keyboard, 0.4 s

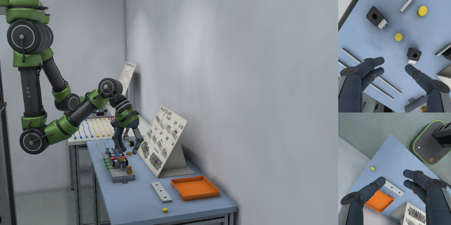R -152 411 1286, 0 100 0, -88 0 47, 35, tips 0 -27 145, 12 25 147, -12 25 147. L -284 568 2130, 0 100 0, 84 0 -54, 41, tips 0 29 145, 12 -29 147, -12 -28 147. Base. Camera 1453, 0 21 98, 100 0 0

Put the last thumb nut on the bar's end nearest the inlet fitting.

R> a1 r1 w2 L> f1 w2 B 0 -43 0.0
